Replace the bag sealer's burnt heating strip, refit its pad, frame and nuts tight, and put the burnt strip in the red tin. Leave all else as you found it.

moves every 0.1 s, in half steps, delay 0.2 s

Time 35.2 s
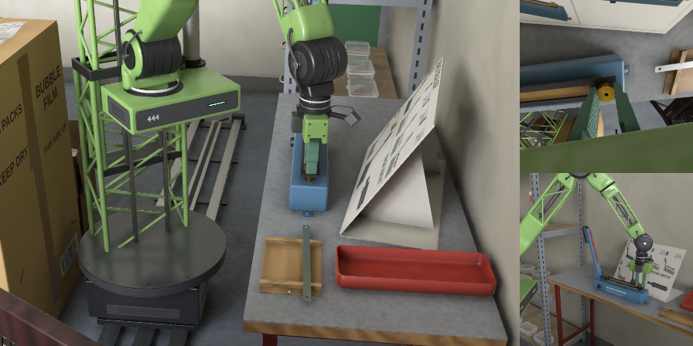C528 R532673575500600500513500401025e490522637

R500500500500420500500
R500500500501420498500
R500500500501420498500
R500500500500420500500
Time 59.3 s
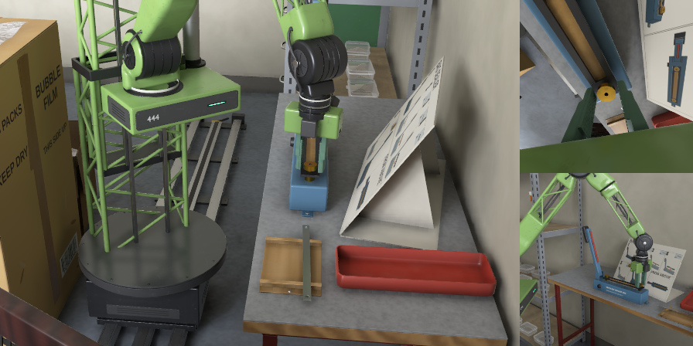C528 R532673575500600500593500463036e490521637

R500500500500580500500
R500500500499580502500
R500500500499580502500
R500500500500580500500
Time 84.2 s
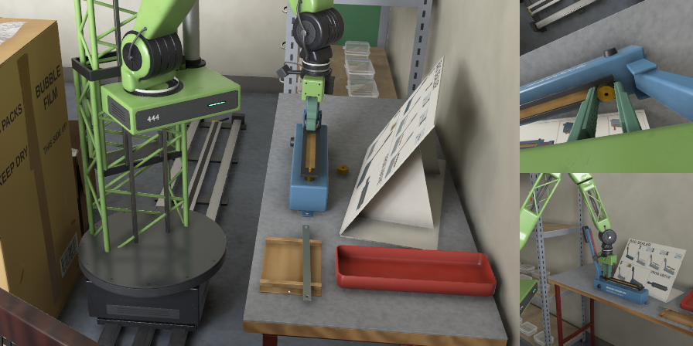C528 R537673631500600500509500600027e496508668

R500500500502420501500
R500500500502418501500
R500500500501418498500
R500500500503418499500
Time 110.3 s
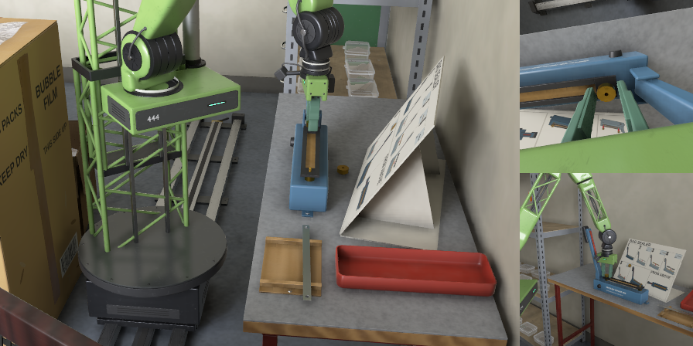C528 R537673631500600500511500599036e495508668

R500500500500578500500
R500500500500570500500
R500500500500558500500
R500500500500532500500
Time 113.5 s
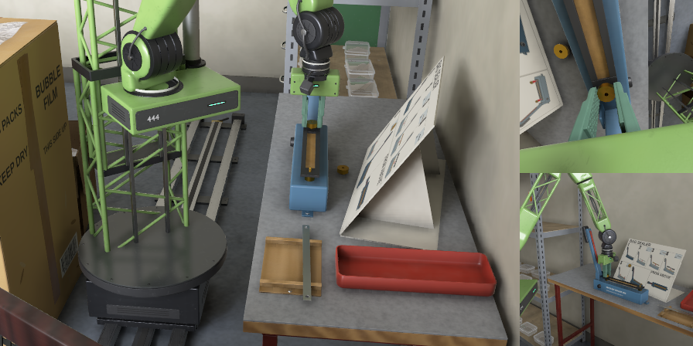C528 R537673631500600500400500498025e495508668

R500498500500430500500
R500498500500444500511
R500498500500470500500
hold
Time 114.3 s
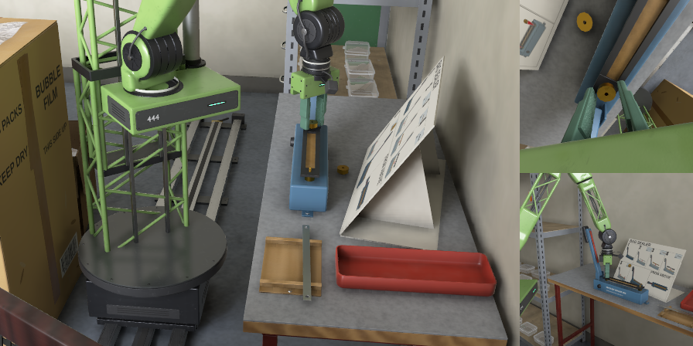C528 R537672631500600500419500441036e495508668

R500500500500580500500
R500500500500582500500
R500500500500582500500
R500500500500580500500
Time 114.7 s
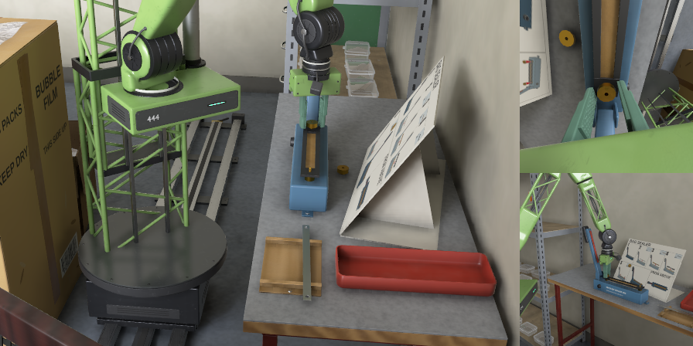C528 R537672631500600500401500486036e495508668

R500500500500580500500
R500500500500582500500
R500500500500582500500
R500500500500580500500
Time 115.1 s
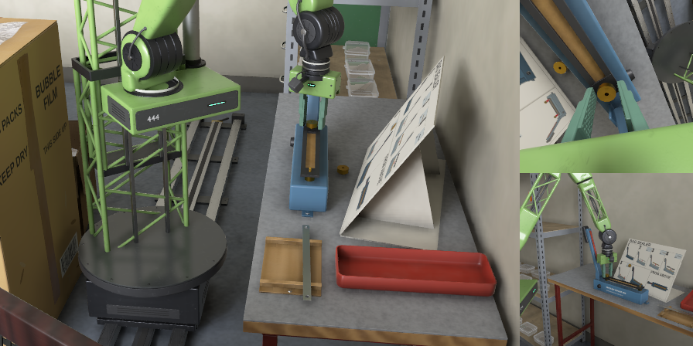C528 R537672631500600500411500546036e495508668

R499500502500580500500
R500500500500582500500
R500500500500582500500
R500500500500580500500
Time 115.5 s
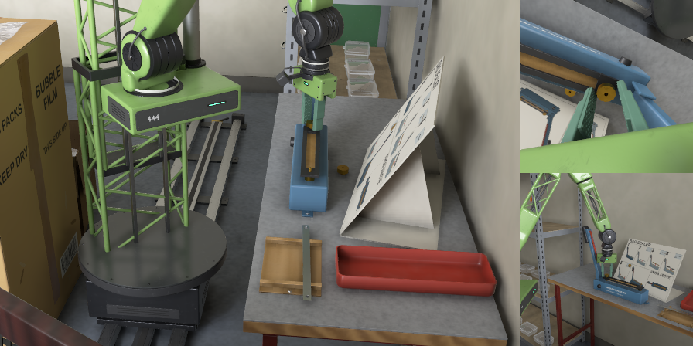C528 R537672631500600500454500589036e495508668

R500500500502580501500
R500500500502582501500
R500500500499582502500
R500500500499580502500
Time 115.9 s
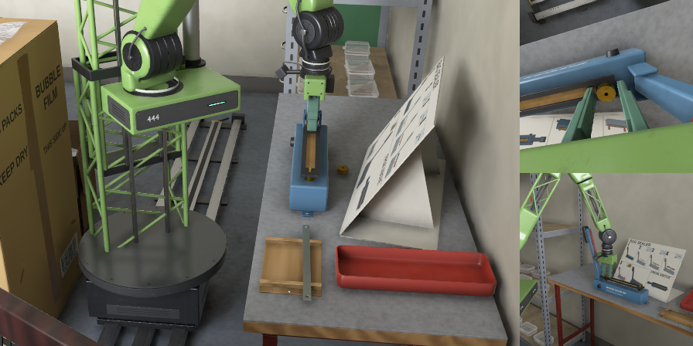C528 R537672631500600501522499598036e495508668

R500500500500576500500
R500500500500568500500
R500500500500554500500
R500500500500528500500
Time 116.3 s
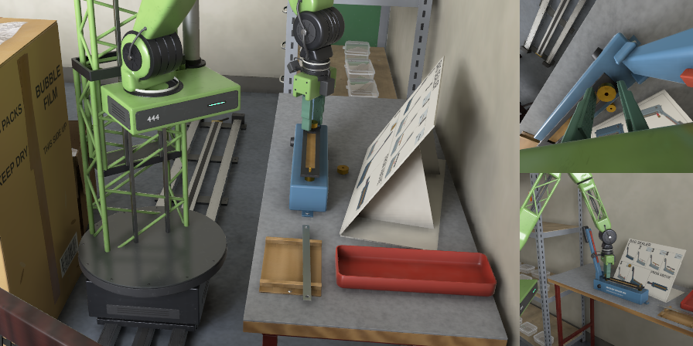C528 R537672631500600500571500570036e495508668

R500500500
hold
R500500500500500500479
hold
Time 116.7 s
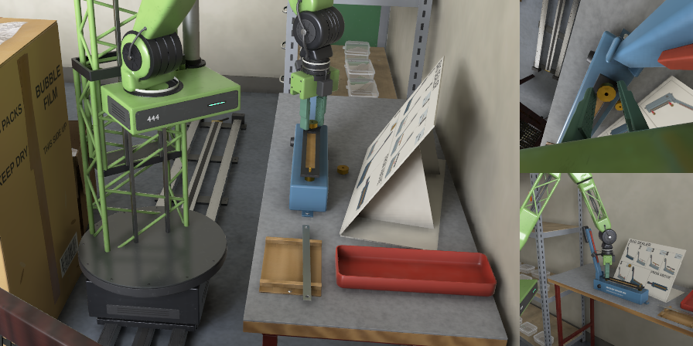C528 R537672631500600500579500561036e495508668

hold
hold
hold
hold
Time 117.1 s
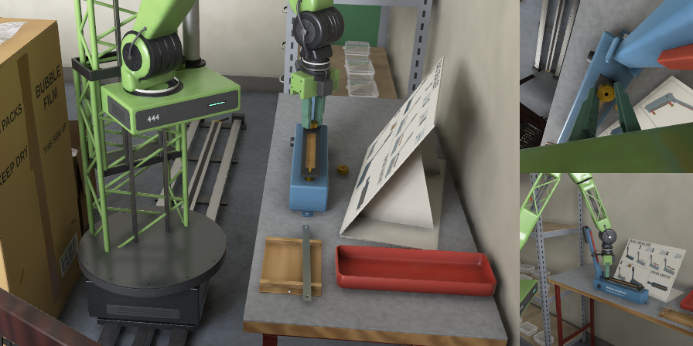C528 R537672631500600500579500561025e495508668

hold
hold
R500500500500464500500
R500500500500430500500
R500500500500420500500
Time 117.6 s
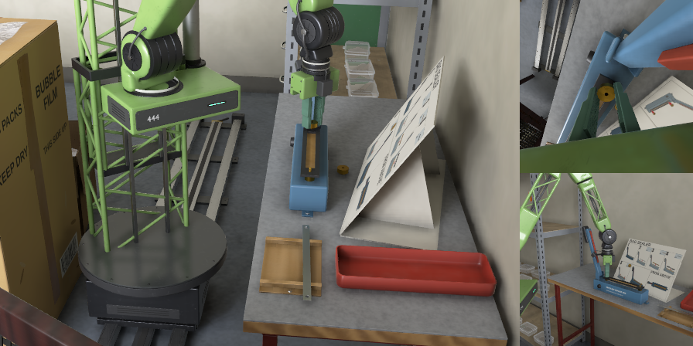C528 R537672631500600500579500561025e495508668

R500500500500420500500
R500500500500418500500
R500500500501418498500
R500500500501418498500
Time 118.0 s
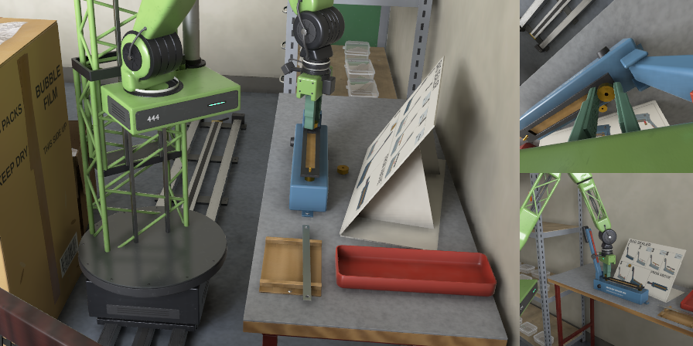C528 R537672631500600500535500594025e495508668

R500500500500420500500
R500500500500420500500
R500500500500418500500
R500500500500418500500
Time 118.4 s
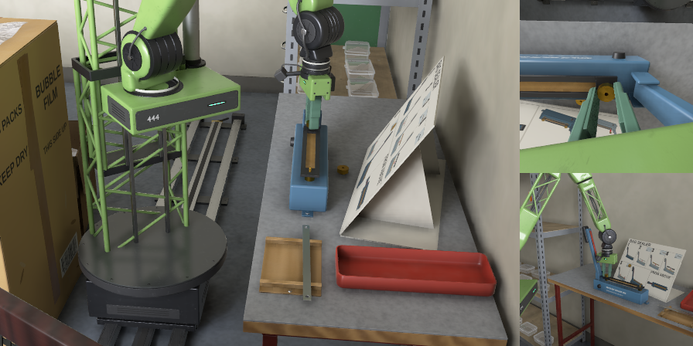C528 R537672631500600500474500596025e495508668

R500500500501418498500
R500500500500420500500
R500500500500420500500
R500500500502418501500
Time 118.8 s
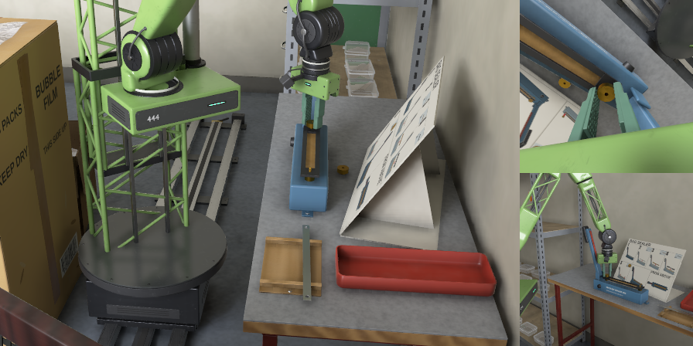C528 R537672631500600500418500557025e495508668

R500500500500418500500
R500500500500420500500
R500500500502420501500
R500500500500420500500
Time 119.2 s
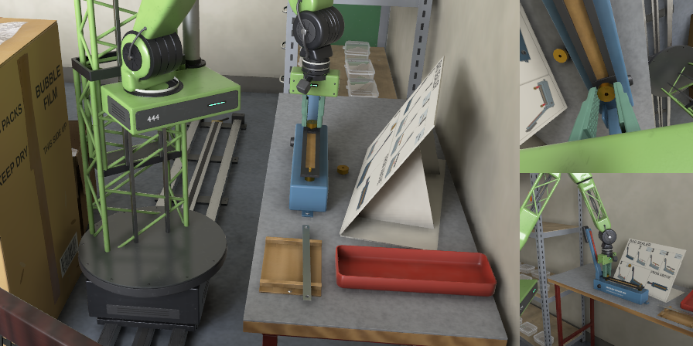C528 R537672631500600500400500499025e495508668

R500500500500428500500
R500500500502442501500
R500496500500468500500
R500494500
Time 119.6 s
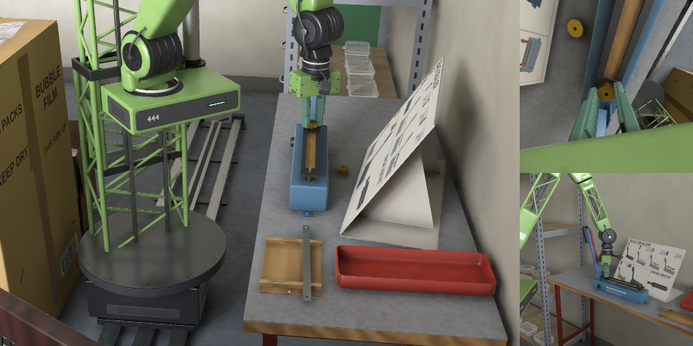C528 R537672631500600500413500451025e495508668

hold
hold
hold
R500498500
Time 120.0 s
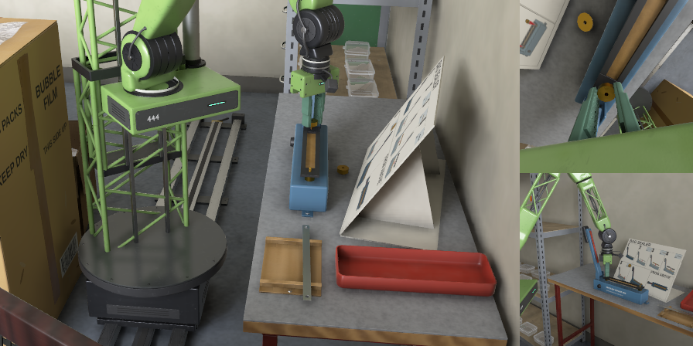C528 R537672631500600500421500439025e495507668

R500490500
R500482500
R500470500
R500464493
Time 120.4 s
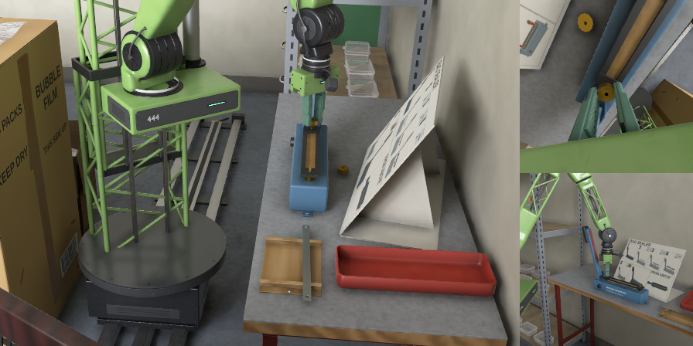C528 R537670631500600500421500439025e494507669

R493464471500504500500
R488470443502510501500
R482480420502514501500
R482486406500514500500
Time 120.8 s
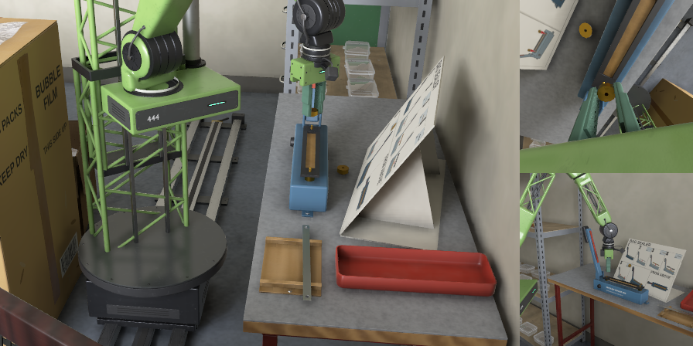C528 R536663627500600500420500441025e489504671

R479492399498516499500
R477496398498516499500
R477498395500516500500
R478502396499516502500
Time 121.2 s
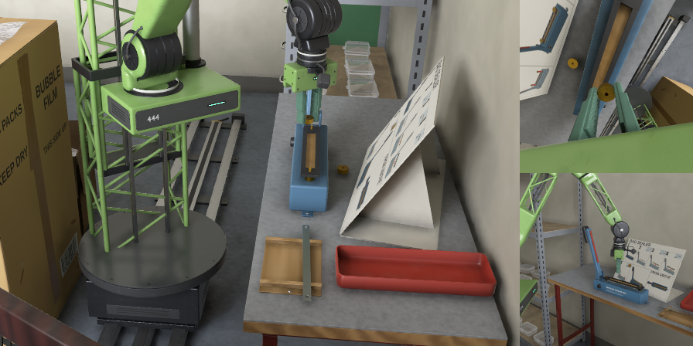C528 R531660606500600501413500450025e485506662

R478508396497516501500
R477516398497516501500
R478528401500516500500
R481542407500514500500
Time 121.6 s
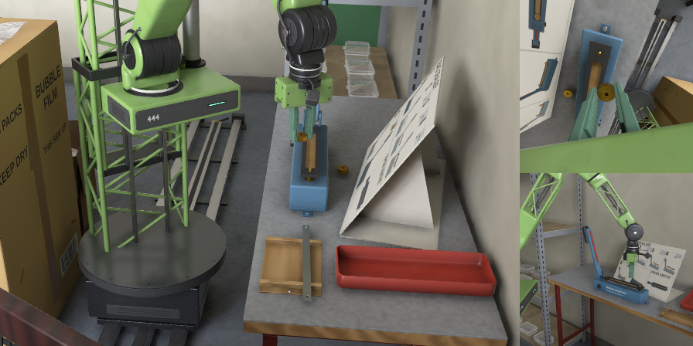C528 R526662581500600500407500463025e483513645

R483558418498512499500
R485572432497510501500
R489584452499508502500
R495588468
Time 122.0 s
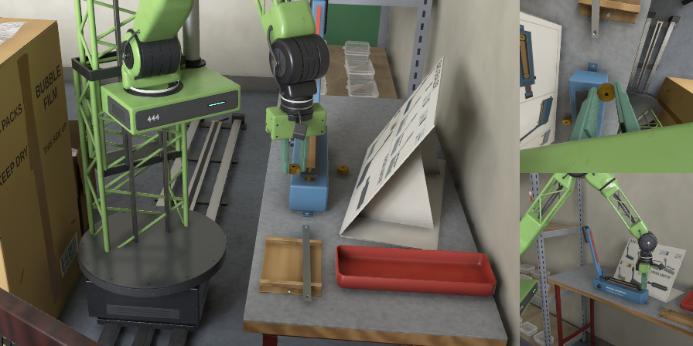C528 R522671564500600501404500471025e483521633

R497574483498502499500
R499558494498502499500
R500538500
R500526500500500500512
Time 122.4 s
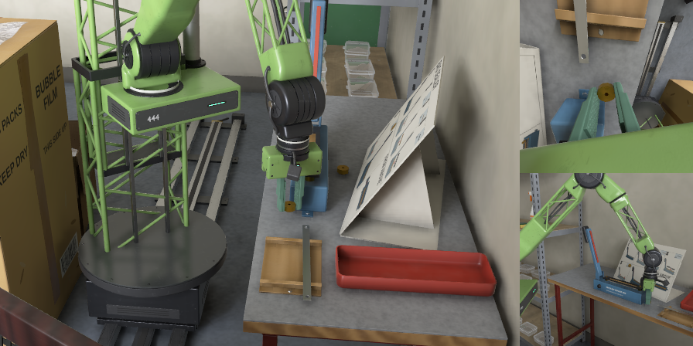C528 R521689558500600500403500474025e487533620

R500510500
hold
hold
hold
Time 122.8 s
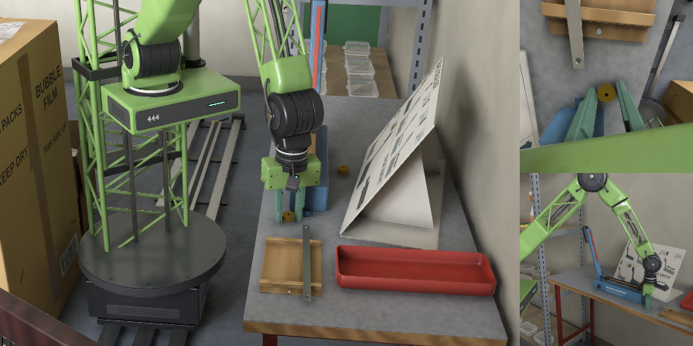C528 R521693558500600500403500474037e488536617

hold
R500492500
R500482500
R500470500
R502458501
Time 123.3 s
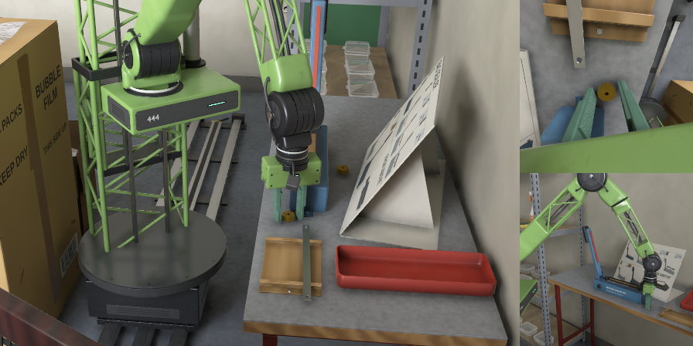C528 R521692558500600500403500474037e488536617

R503440507497502501500
R504426515493504500500
R511422529488508499500
R514426543482512498513
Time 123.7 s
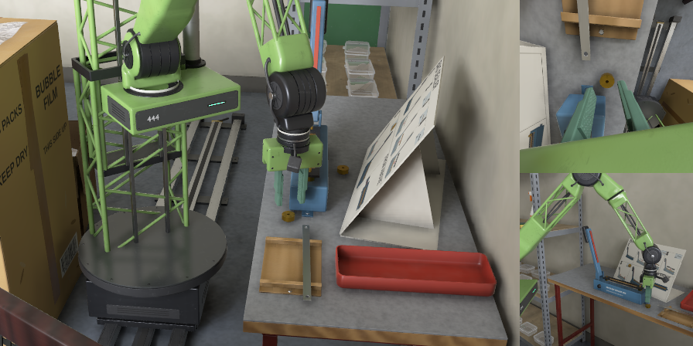C528 R522679559500600498403499476037e485527626

R519444554478514497500
R520462559477514499500
R519482554478514500500
R515492546481512499500
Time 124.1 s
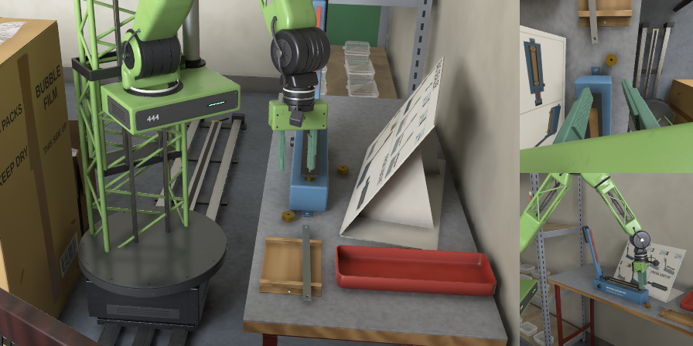C528 R525667569501599484401498484050e484518639

R514498541484510499500
R515498539484510499500
R513500538484510499500
R513502535486510500500
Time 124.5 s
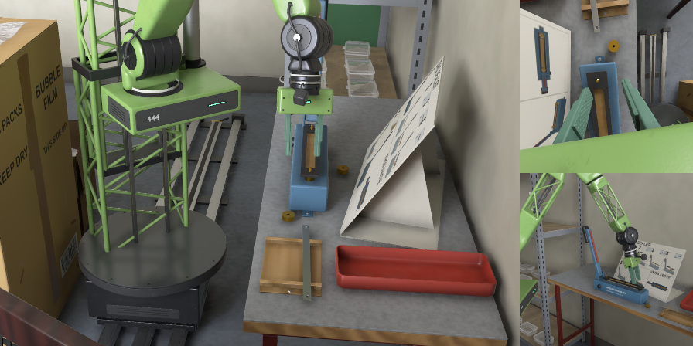C528 R528665579500596471400498493050e486512650

R511502534487510498500
R511502534487510498500
R511506534486508500500
R511512534486508500500
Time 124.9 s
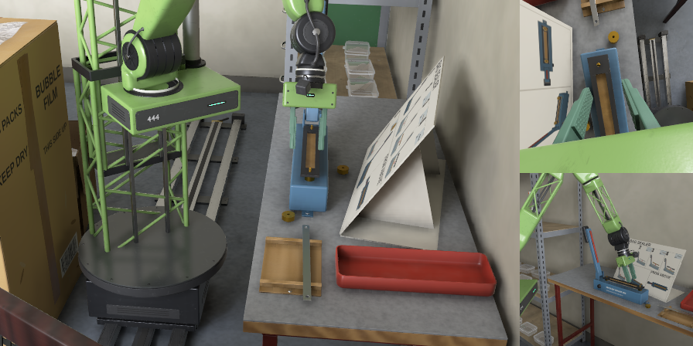C528 R531666587498592461400498501050e490510657

R512516532487508498500
R509522523489508498500
R504528512
R502526504
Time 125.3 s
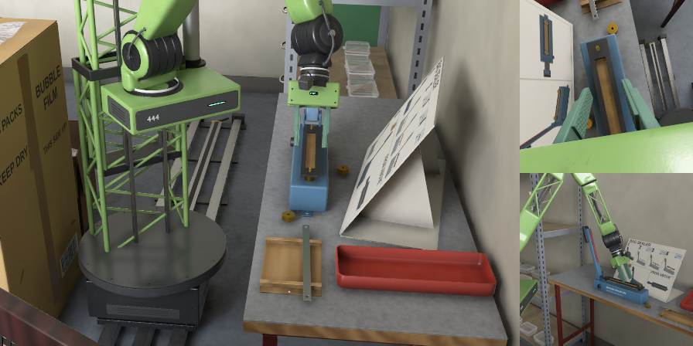C528 R534668594496587452400500507050e496511662

R502520501
R500510500
hold
hold
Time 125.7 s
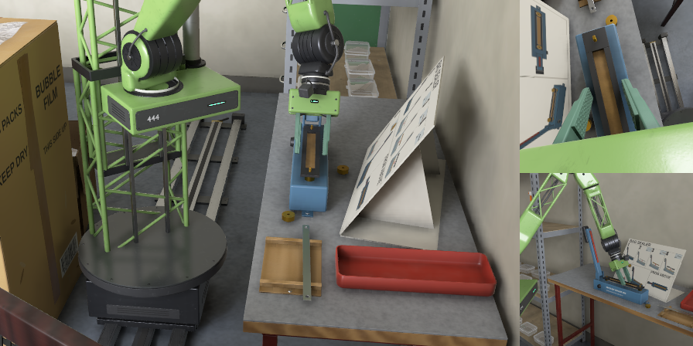C528 R534674595496587451400500508050e500514660

R500500500498500499480
hold
hold
hold
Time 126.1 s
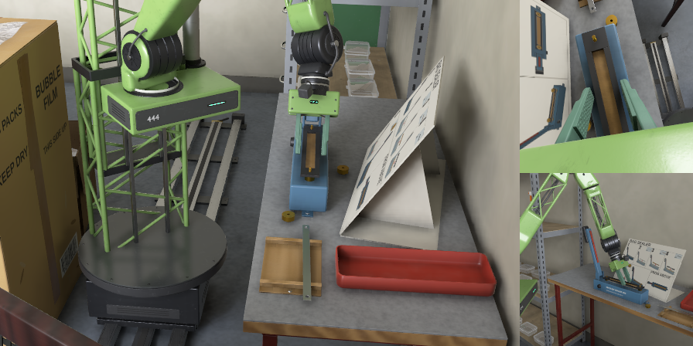C528 R534673595496587450400500508041e500514660

hold
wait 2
R499498502
hold
hold
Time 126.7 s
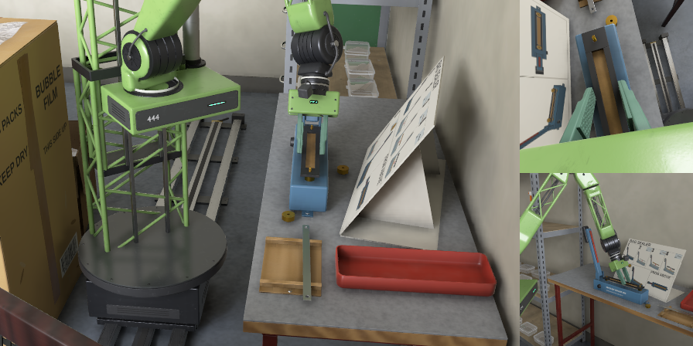C528 R534673595496587450400500508039e500514660

hold
R500494500
R500488500
R500486500
R501490498
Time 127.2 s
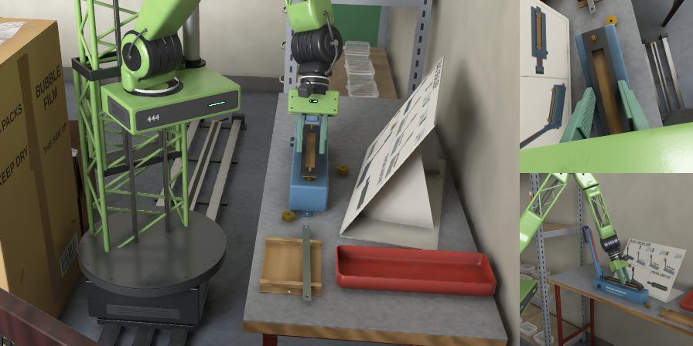C528 R534673595496587450400500508039e500513660

R500494500
R500498500
hold
hold
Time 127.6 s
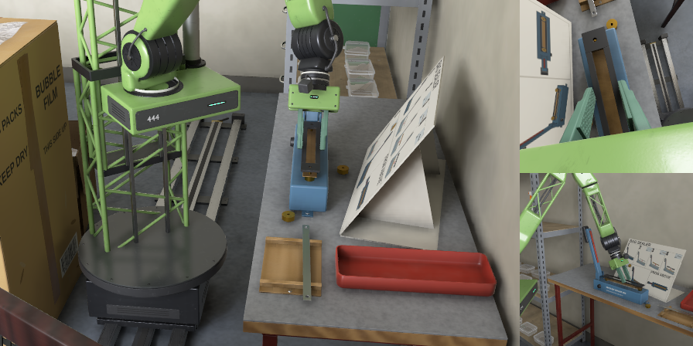C528 R534671595496587450400500508039e499512661

R500492500
R500482500
R496468499
R487462498
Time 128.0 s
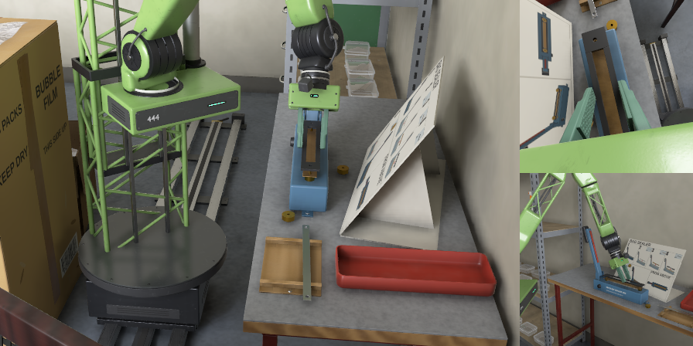C528 R534669595496587450400500508039e498512662

R460464495
R435476490
R424508487500502500500
R429542488
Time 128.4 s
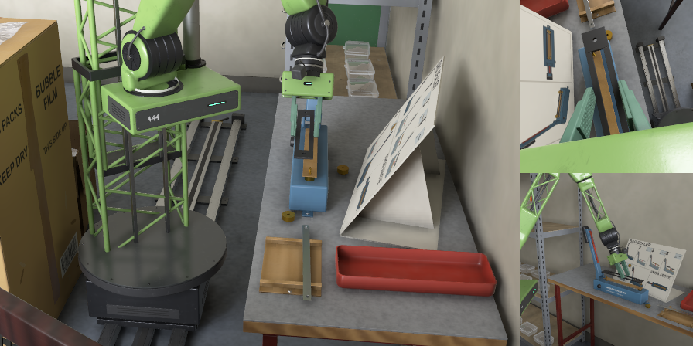C528 R526662594496587450400501508039e488506665

R448574491501502503500
R466586496
R487586498
R493578500
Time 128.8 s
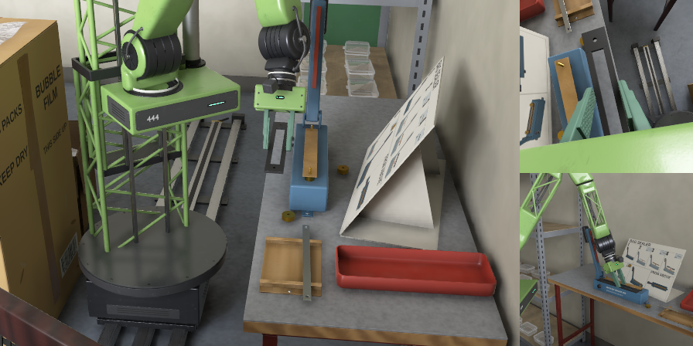C528 R514673592495587450400500509039e488509658

R497562501
R500548500
R498530499
R500520500500500500510
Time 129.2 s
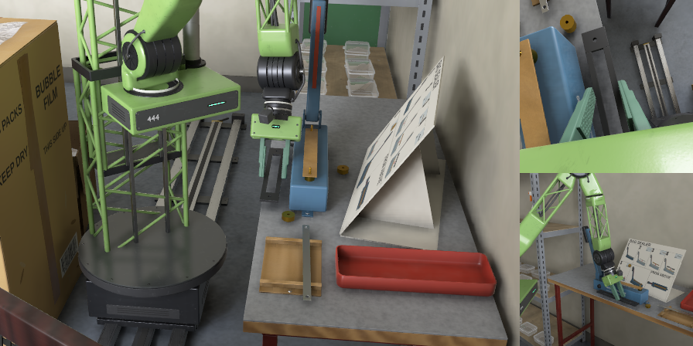C528 R513689592495587450400500510039e498520645

R499510502500500500508
hold
hold
hold
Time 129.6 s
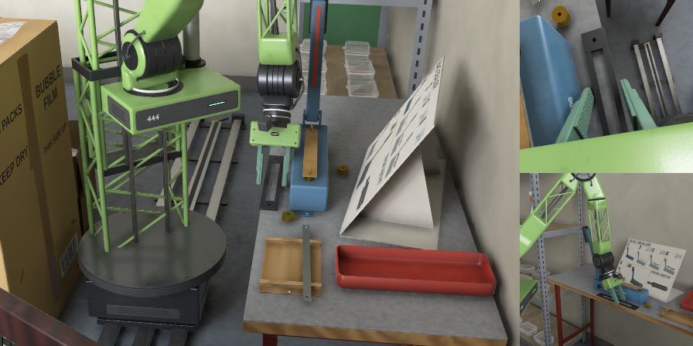C528 R513692592495587450400500510047e501524641

hold
R503496499
R503486499
R500468500
R498452499
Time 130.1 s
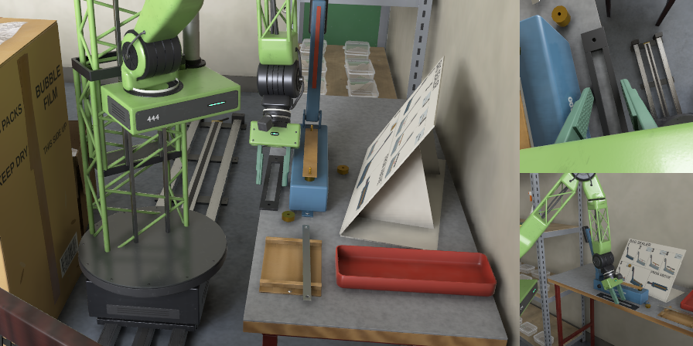C528 R513691592495587450400500510047e500523642

R500436500
R503424499500500500493
R515416503496498499500
R535422505493498500500
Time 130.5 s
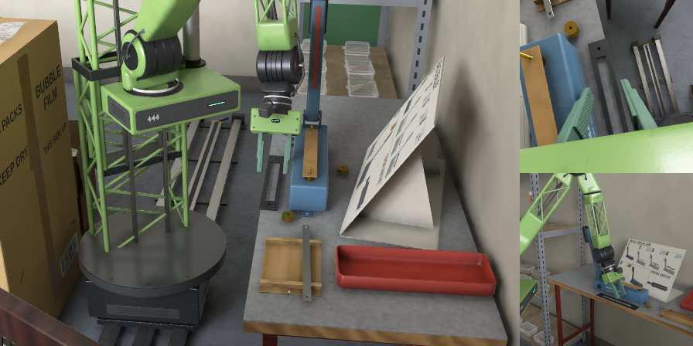C528 R513682592495587450400500510047e494516649

R562452508486500503500
R581482509480500501500
R579510508480498501500
R559522509484498502500
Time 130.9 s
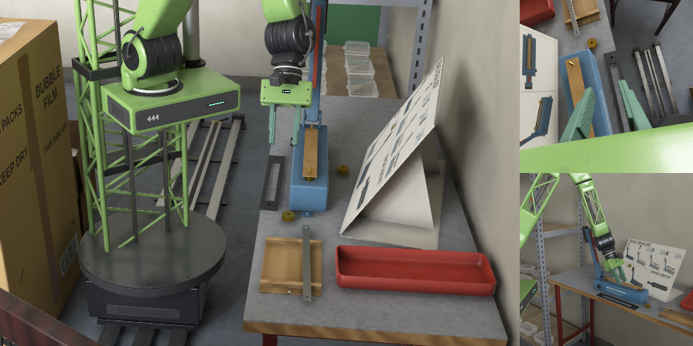C528 R520666593495584445400500509040e491508662

R535532505
R513534502497500501500
R501526498
R503520499
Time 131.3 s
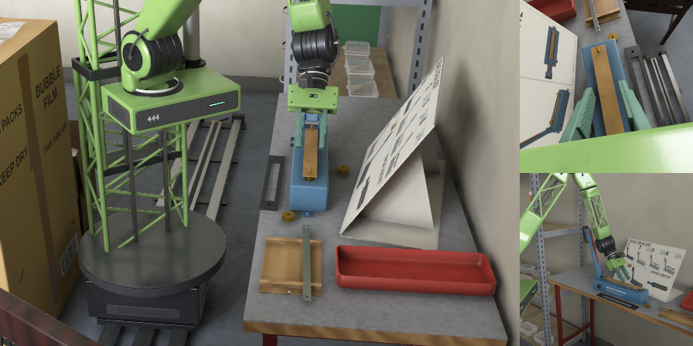C528 R534670595495577437400500508040e504514663

R500510500
hold
hold
R499500502500500500480
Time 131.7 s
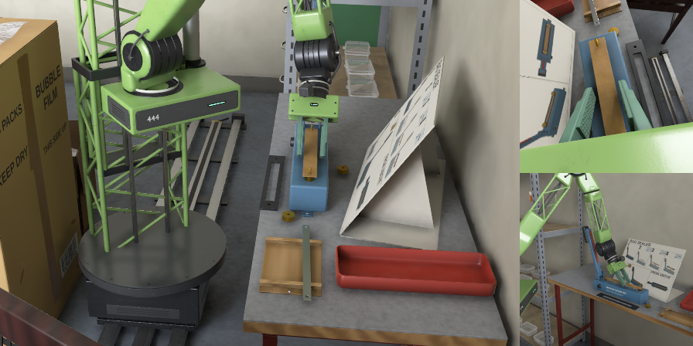C528 R534675594495577436400500508040e507517660

hold
R500498500
hold
hold
